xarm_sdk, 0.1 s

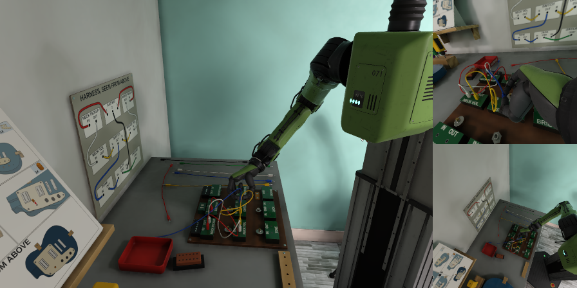R 310 -270 859, 32 59 -74, 90 -44 4, 0, tips 16 35 106, 20 54 109, 6 46 62, -10 43 55. Base. Camera 698 451 1412, -36 -85 -38, -92 39 -2
arm.set_servo_cartesian([310.0, -270.4, 858.8, 177.0, -42.5, 65.9])
arm.set_gripper_position(0)
arm.move_thumb(16.4, 35.0, 106.3)
arm.move_index(19.6, 54.0, 108.7)
arm.move_middle(6.4, 45.7, 61.6)
arm.move_ring(-10.0, 43.4, 55.0)
base.move(0.0, 0.0, 0.0)

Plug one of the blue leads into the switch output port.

arm.set_servo_cartesian([310.2, -270.2, 859.0, 177.1, -42.5, 65.8])
arm.move_thumb(18.1, 46.1, 100.3)
arm.move_index(20.8, 43.0, 101.6)
arm.move_middle(6.4, 45.6, 62.7)
arm.move_ring(-10.0, 43.4, 55.3)
